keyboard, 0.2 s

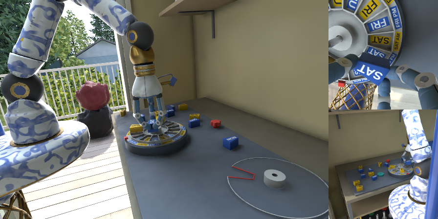R -59 207 551, 1 100 1, 0 1 -100, 31, tips 0 -46 147, 10 7 146, -10 8 147. Base. Camera 318, -3 29 96, 100 10 0

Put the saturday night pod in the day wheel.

> d2 f1 s1 e1 x15
